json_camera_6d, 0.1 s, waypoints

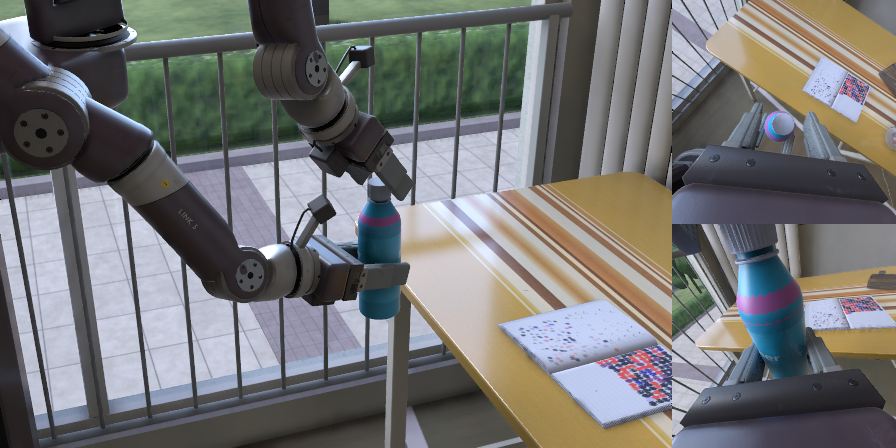R 63 52 1201, 81 -2 59, 55 38 -74, 54. L 56 -56 1143, 47 49 74, 70 31 -65, 58. Camera 720, 0 -89 -45
{"right": {"position": [0.063, 0.052, 1.201], "rotation": [0.206, -0.926, -0.317, 0.555, 0.378, -0.741], "gripper": 0.054}, "left": {"position": [0.056, -0.056, 1.143], "rotation": [0.543, -0.817, 0.193, 0.698, 0.311, -0.645], "gripper": 0.058}}

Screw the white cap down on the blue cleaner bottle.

{"right": {"position": [0.063, 0.052, 1.200], "rotation": [0.197, -0.928, -0.316, 0.556, 0.371, -0.744], "gripper": 0.046}, "left": {"position": [0.056, -0.056, 1.143], "rotation": [0.548, -0.811, 0.203, 0.698, 0.310, -0.645], "gripper": 0.000}}
